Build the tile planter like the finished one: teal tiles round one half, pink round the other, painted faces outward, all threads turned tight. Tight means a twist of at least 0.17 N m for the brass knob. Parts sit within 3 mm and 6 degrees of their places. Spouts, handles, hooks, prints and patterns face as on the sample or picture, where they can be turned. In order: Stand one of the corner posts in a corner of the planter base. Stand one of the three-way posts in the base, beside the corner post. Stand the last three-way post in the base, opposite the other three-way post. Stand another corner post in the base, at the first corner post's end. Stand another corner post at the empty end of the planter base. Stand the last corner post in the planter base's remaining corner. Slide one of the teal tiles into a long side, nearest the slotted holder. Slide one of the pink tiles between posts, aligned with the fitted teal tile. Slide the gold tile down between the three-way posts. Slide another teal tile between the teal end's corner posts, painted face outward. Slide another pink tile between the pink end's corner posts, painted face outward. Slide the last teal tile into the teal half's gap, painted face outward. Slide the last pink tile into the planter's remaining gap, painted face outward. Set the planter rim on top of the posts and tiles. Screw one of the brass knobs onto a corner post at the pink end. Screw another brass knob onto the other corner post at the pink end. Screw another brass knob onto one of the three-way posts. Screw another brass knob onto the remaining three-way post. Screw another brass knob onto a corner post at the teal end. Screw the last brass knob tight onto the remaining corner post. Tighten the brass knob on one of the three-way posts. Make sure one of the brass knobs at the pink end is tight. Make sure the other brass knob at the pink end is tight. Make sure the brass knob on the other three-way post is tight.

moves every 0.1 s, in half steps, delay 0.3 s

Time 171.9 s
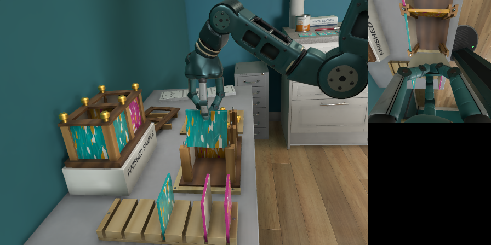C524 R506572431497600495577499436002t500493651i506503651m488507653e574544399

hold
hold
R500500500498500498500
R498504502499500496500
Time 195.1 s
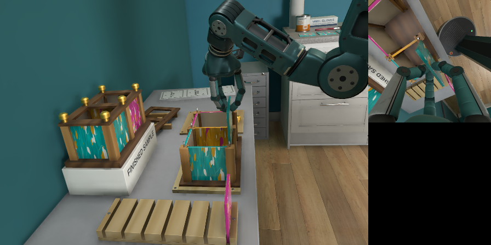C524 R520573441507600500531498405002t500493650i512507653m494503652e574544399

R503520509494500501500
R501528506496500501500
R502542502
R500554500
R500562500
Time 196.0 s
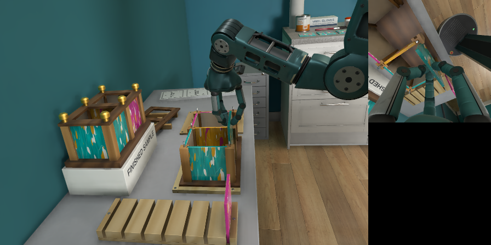C524 R520586443506600497531495405002t500493650i512507653m494503652e578545398

R500522500
R502514500t500509493i479488485m516491487
R500508500t500497499i493496494m501500496
Rt500488502i504502499m490506501
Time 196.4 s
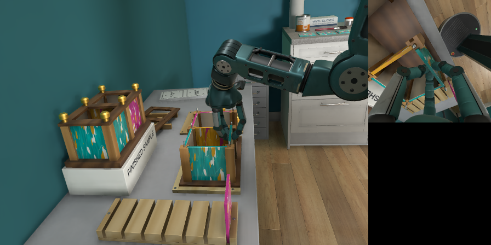C524 R520596443506600497531495405002t500493650i512507653m494503652e580545397

R500500500t500487503i505503500m488507502
Rt500487503i505503500m487507502
Rt500495501m494504501
Rt500499500i501501500m499501500
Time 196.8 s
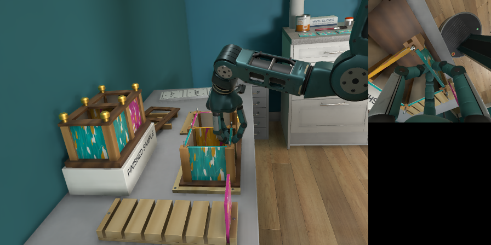C524 R520598443506600497531495405007t500489650i514508652m492505650e580545397

Rt500502500
hold
hold
hold
R500488498
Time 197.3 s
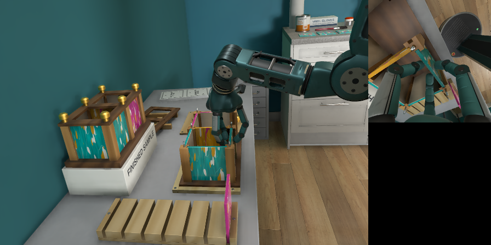C524 R520598443506600497531495405025t500479653i518510652m482510652e580545397

R501474496
R498452487498500502500
R495440471494500501500t500498500i501501500m499501500
R488450441489500502500
R483470414485498503500
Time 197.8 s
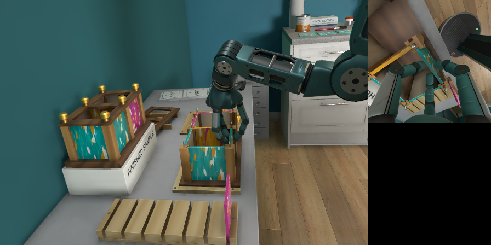C524 R520595442506600497531495405024t500480653i518510652m482510652e580545397

R480488397481498505500
R481496393481498505500
R481502393481498505500
R480506395481496505500
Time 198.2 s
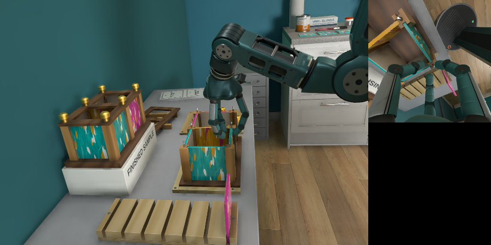C524 R517586429503599489532489406027t500478653i519511652m481511652e580545395

R480510395479498504500
R482514399479498504500
R484520410479500504500
R485526426481500503500
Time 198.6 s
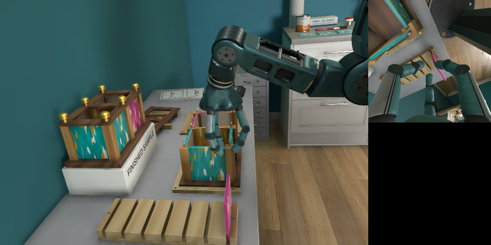C524 R513586406500597476534478409027t500478653i519511652m481511652e581546392

R492528456487502502500
R497524481
hold
R500504502
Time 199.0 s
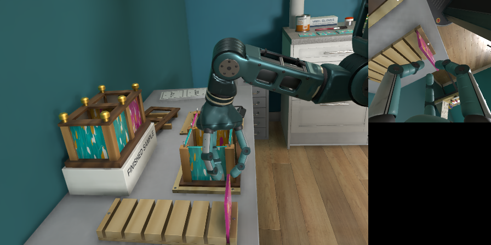C524 R510591388499593464535466412027t500478653i519511652m481511652e581546390

R500500502
hold
hold
R500506500
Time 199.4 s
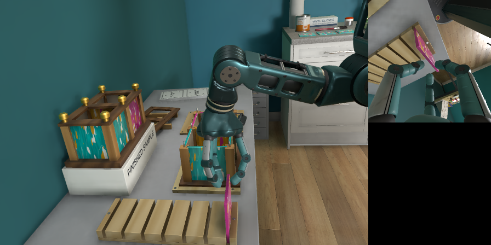C524 R510593387498593463534466413027t500478653i519511652m481511652e582546390

R500514500t500503500i498499500m502499500
R500526500498500500500t500505500i496498500m504498500
R500532500t500505500
R500530500t500505500i496498500m504498500
R500520500t500505500i496498500m504498500
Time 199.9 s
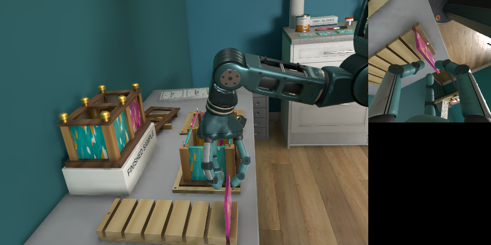C524 R510595387498593463534466413025t500479653i518511652m482511652e582546390

R500510500t500505500i496498500m504498500
Rt500505500i496497500m504498500
Rt500505500i498499500m504498500
Rt500500499i500500499m504497500
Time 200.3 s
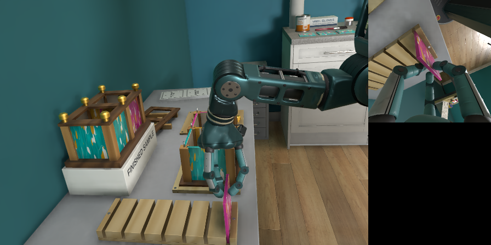C524 R510600387498592462534465413014t500486653i514508653m486508652e583546390

Rt500499499i500500499m505497500
Rm505497499
Rm506497499
Rt500505498i493496497m507496496
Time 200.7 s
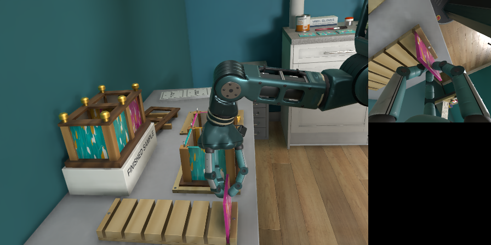C524 R510600387498592462534465413010t500488653i514508653m490506653e583546390

Rt500513494i483490490m516491489
Rt500519489i474485483m523487481
Rt500517489i473485481m524486480
Rt500517489m524486480
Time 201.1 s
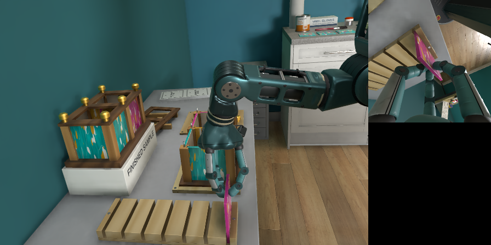C524 R510600387498592462534465413006t500490651i514508653m494504653e583546390

Rt500516490
hold
hold
hold
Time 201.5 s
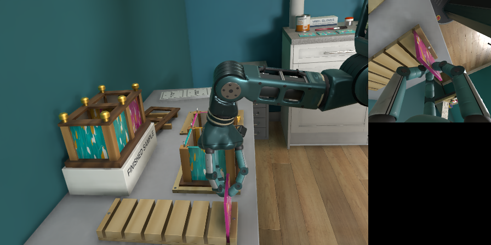C524 R510601387498592462534465413002t500493650i513507652m495503651e583546390

hold
hold
R498498502
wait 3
R500486500
R500466500
R500436500
R500414500
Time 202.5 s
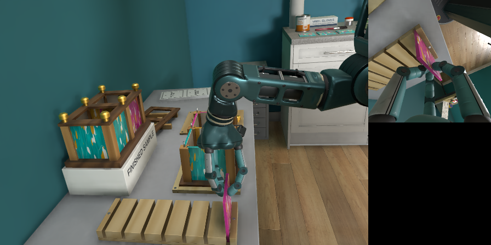C524 R509600387498592462534465413002t500493650i513507652m495503651e582546390

R500398500
R501394504
R505402527502498502500
R507418560503496505500
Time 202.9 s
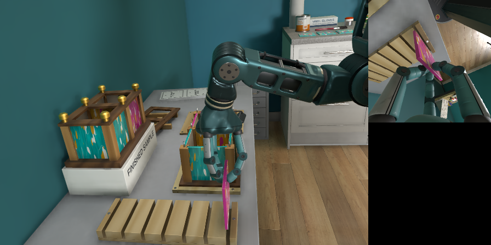C524 R509589387498592462534465413002t500493650i513507652m495503651e581546390

R516444601506496501500
R523466630507498497500
R527478643507500495500
R527484645507502495500
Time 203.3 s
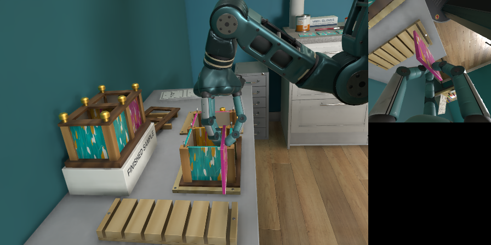C524 R510569393496593463536467413002t500493650i513507652m495503651e575545392

R525486643
R527488645505502497500
R528490647
R529492643502502498500
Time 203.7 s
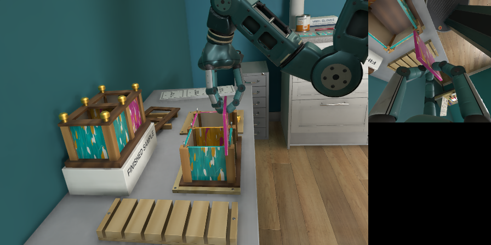C524 R515563421498594467536470412002t500493650i513507652m495503651e570543401

R527496633
R523502618
R518510591500500500500
R513516565498500500500
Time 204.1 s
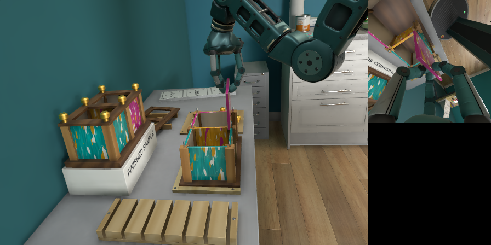C524 R521561451499595468534471411002t500493650i513507652m495503651e567538415

R506518534
R501514514
R500508502
hold
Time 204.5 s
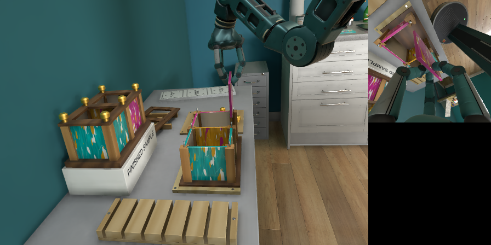C524 R525563471499594467534469411002t500493650i513507652m495503651e566533427

hold
hold
hold
R500502500500500502500
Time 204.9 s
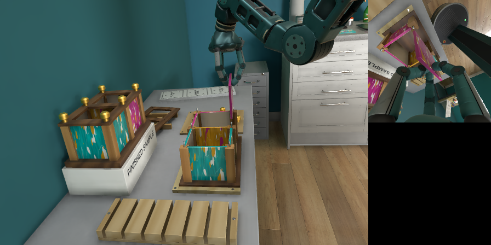C524 R525565473499594467534469411002t500493650i513507652m495503651e567533427

R500506498
R502508498500502502500
R500508498
R500508500
R500510500500502500500
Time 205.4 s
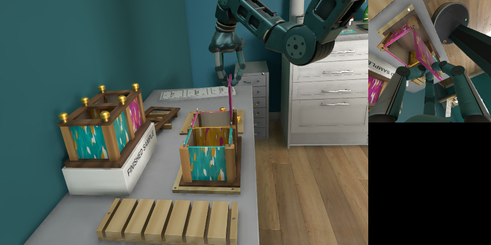C524 R525566473498594467534470411002t500493650i513507652m495503651e567534427

R502510498
R502508498
R500508498
R500508500
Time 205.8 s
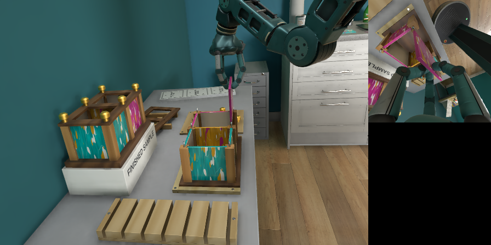C524 R525568472498594467533470411002t500493650i513507652m495503651e568534426

R500508500
R500506500
R500504498
hold
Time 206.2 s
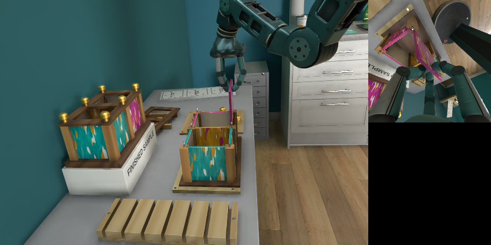C524 R525570472497594467533470411002t500493650i513507652m495503651e568535425

R499500496
R499500496
R499502496
R500504498
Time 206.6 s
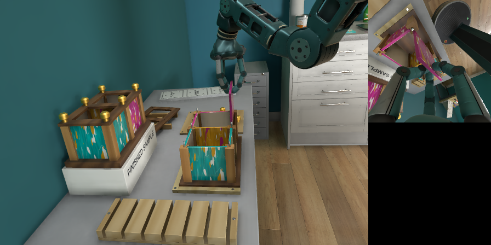C524 R526571472497594467533470411002t500493650i513507652m495503651e568535425

R500506500498500502500
R502508502496500501500
R502506502
hold
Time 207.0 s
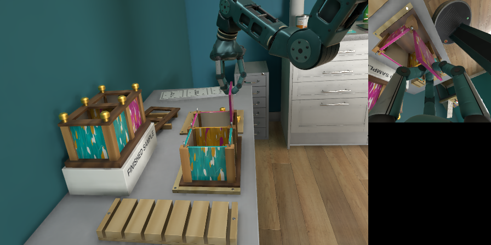C524 R525572471497594467533470410002t500493650i513507652m495503651e569535424

R500500500
hold
hold
R501506504498500502500
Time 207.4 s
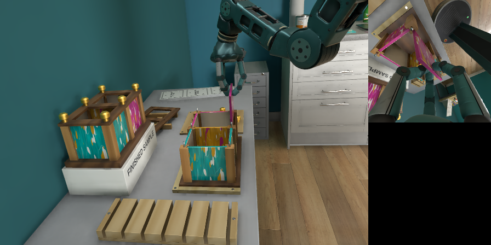C524 R525573472497594465533468411002t500493650i513507652m495503651e569535425

R501512506494500501500
R503520509494500501500
R501526506496500501500
R502542502
R500556500
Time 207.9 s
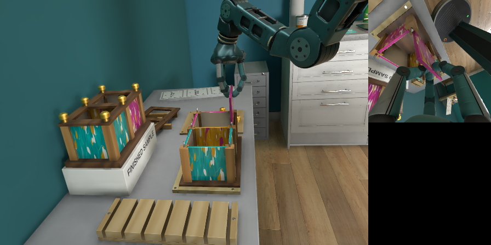C524 R525575472497593463533466412002t500493650i513507652m495503651e569535426

R500562500
R500562500
R500556500
R502550500
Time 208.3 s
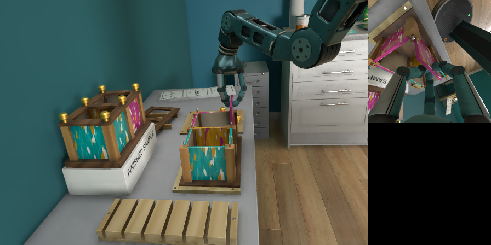C524 R526584473496592462533465413002t500493650i513507652m495503651e570535426

R500536500
R500524500m523486481
R500512500t500509494i481489487m516491487
R500506500t500497500i494497496m500500497
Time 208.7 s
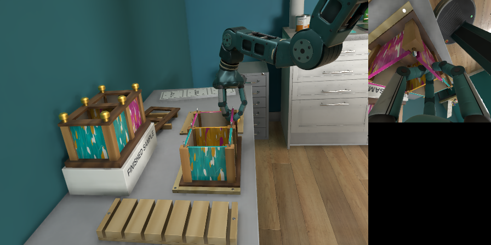C524 R526596473496592462533465413002t500493650i513507652m495503651e570536425

Rt500488502i504502500m489506501
Rt500486503i505503501m488507502
Rt500487503i505503501m487507502
Rt500495501m494504501
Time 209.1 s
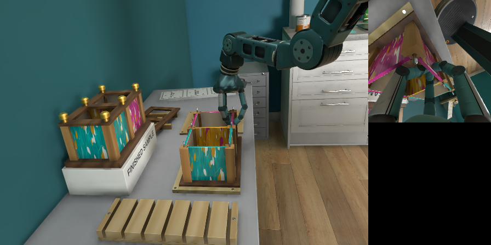C524 R526598473496592462533465412005t500491650i513508652m493504651e570536425

Rt500499500i501501500m498501500
Rt500501500m501499500
hold
R500494500t500501500
